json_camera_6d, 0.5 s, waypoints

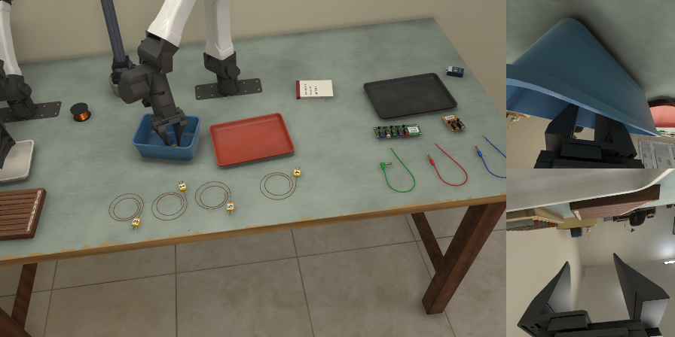R -636 -6 1097, 17 87 -46, 98 -12 14, 75. L -213 -66 1230, 24 92 31, 90 -33 29, 26. Camera 1692, -5 -66 -75
{"right": {"position": [-0.636, -0.006, 1.097], "rotation": [-0.066, 0.474, 0.878, 0.983, -0.121, 0.139], "gripper": 0.075}, "left": {"position": [-0.213, -0.066, 1.230], "rotation": [-0.367, -0.213, 0.905, 0.899, -0.333, 0.286], "gripper": 0.026}}

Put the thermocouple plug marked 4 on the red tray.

{"right": {"position": [-0.636, -0.006, 1.097], "rotation": [-0.066, 0.474, 0.878, 0.983, -0.122, 0.139], "gripper": 0.075}, "left": {"position": [-0.212, -0.096, 1.200], "rotation": [-0.362, -0.228, 0.904, 0.896, -0.351, 0.270], "gripper": 0.026}}
